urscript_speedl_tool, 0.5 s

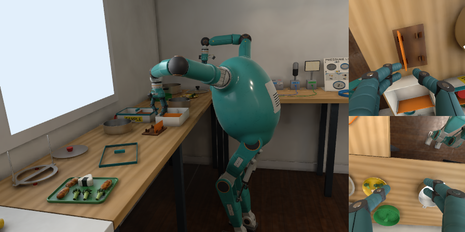R 219 263 2282, -8 100 2, -16 0 -99, 70, tips 0 -44 146, 12 43 147, -12 43 147. L -115 401 1603, 0 100 0, -81 0 58, 22, tips 0 20 145, 12 -19 147, -12 -19 147. Base. Camera 507, -2 26 97, 100 7 0

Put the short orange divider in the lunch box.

speedl(in_tool([0.000, 0.000, 0.000, 0.00, 0.00, 0.00]), a=5) # right
rq_move(114) # right
set_thumb([0.000, 0.000, 0.000]) # right
set_index([0.000, 0.000, 0.000]) # right
set_middle([0.000, 0.000, 0.000]) # right
speedl(in_tool([0.070, -0.024, 0.011, -0.01, 0.00, -0.40]), a=5) # left
rq_move(211) # left
set_thumb([0.000, 0.000, 0.000]) # left
set_index([0.000, 0.000, 0.000]) # left
set_middle([0.000, 0.000, 0.000]) # left
set_base([0.000, 0.000, 0.000])
